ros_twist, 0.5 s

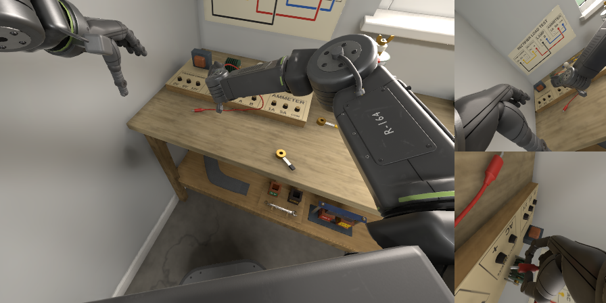R 742 -98 85, 62 -63 -47, 73 68 5, 2, tips 13 27 90, 22 45 91, 6 38 53, -9 37 46, -19 36 42. L 487 120 284, 23 -8 -97, -92 29 -25, 81, tips 13 10 103, 18 -89 104, 3 -90 105, -11 -90 102, -24 -88 86. Base. Camera 126 -10 485, 58 -9 -81, -15 -99 0

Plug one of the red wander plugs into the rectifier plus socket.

right_twist: {linear: {x: 0.005, y: 0.000, z: -0.014}, angular: {x: -0.08, y: -0.28, z: 0.00}}
right_gripper: {position: 0.000}
right_thumb: {thumb_x: 0.004, thumb_y: 0.001, thumb_z: 0.000}
right_index: {index_x: 0.000, index_y: 0.000, index_z: 0.000}
right_middle: {middle_x: 0.000, middle_y: 0.000, middle_z: 0.000}
right_ring: {ring_x: 0.000, ring_y: 0.000, ring_z: 0.003}
right_little: {little_x: 0.000, little_y: 0.000, little_z: 0.000}
left_twist: {linear: {x: 0.000, y: 0.000, z: 0.000}, angular: {x: 0.00, y: 0.00, z: 0.00}}
left_gripper: {position: 0.081}
left_thumb: {thumb_x: 0.000, thumb_y: 0.000, thumb_z: 0.000}
left_index: {index_x: 0.000, index_y: 0.000, index_z: 0.000}
left_middle: {middle_x: 0.000, middle_y: 0.000, middle_z: 0.000}
left_ring: {ring_x: 0.000, ring_y: 0.000, ring_z: 0.000}
left_little: {little_x: 0.000, little_y: 0.000, little_z: 0.000}
cmd_vel: {linear: {x: 0.000, y: 0.000}, angular: {z: 0.000}}
